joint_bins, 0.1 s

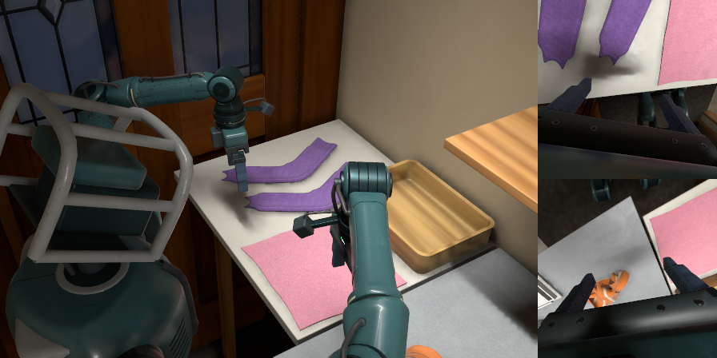R joints 122 21 -93 92 -60 97 -109, 414 -48 1014, 0 0 -100, 0 100 0, 110. L joints 22 100 -2 118 114 -97 27, 324 385 944, 5 -13 -99, -4 -99 13, 110. Torso joints 245. Base. Camera 112 -632 1731, 21 76 -61, 96 -27 0

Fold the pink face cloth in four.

128 128 128 128 128 128 128 255 147 120 112 129 126 124 124 255 127 128 128 128
